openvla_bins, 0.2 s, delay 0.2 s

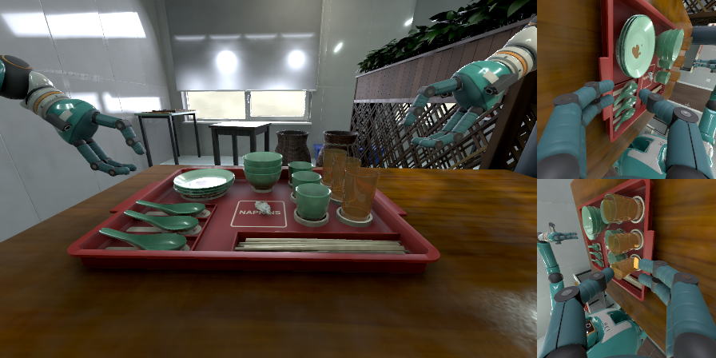R 285 -93 389, -76 61 23, 65 71 26, 33, tips 0 -26 145, 12 24 146, -12 24 147. L -284 -43 422, 77 60 22, 64 -72 -27, 34, tips 0 26 146, 12 -25 146, -12 -25 146. Base. Head 0 21. Camera 958, 0 -94 -35

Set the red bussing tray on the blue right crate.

128 128 128 128 128 128 69 128 128 128 128 128 128 128 128 128 128 128 128 128 128 128 69 128 128 128 128 128 128 128 128 128 130 132 124 128 128
